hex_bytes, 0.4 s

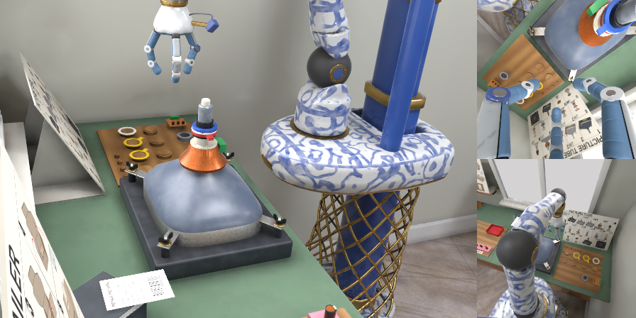R -117 406 1205, 1 100 -1, -74 0 -67, 60, tips 0 -38 147, 33 19 147, -33 19 147. Base. Camera 711, 4 46 89, 100 -8 0

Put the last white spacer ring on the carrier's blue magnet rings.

424726AD27FD7F088F935800800800800800800800800800800800800
